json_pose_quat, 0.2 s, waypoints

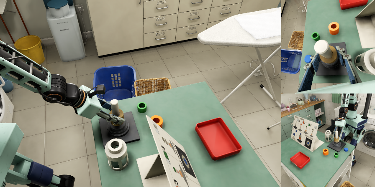R 465 219 963, 54 27 -79, 44 -90 -1, 53. Camera 588 -320 1652, -3 69 -73, 100 2 -2
{"arm": {"position": [0.465, 0.219, 0.963], "rotation": [0.076, -0.923, -0.213, -0.312], "gripper": 0.053}}

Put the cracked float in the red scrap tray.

{"arm": {"position": [0.465, 0.219, 0.991], "rotation": [0.076, -0.923, -0.213, -0.313], "gripper": 0.042}}
